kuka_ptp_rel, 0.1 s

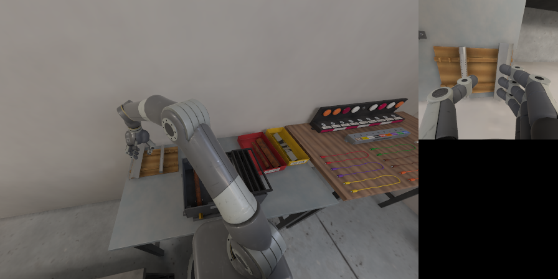R joints -30 43 11 73 -21 70 -71, 594 436 152, 0 14 -99, 0 99 14, 44, tips 0 -35 176, 30 32 178, 0 32 178, -30 32 178. Torso joints 742. Base. Camera 19 143 788, 68 -12 -72, -18 -98 0

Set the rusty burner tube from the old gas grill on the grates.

PTP_REL {A1 1.58, A2 -3.53, A3 0.46, A4 5.38, A5 1.12, A6 -2.13, A7 -0.24}
GRIP(32.4)
SET_thumb({thumb_x 0.0, thumb_y 13.6, thumb_z -2.0})
SET_index({index_x 0.0, index_y -9.9, index_z -1.0})
SET_middle({middle_x 0.0, middle_y -10.0, middle_z -1.0})
SET_ring({ring_x 0.0, ring_y -9.0, ring_z -1.0})
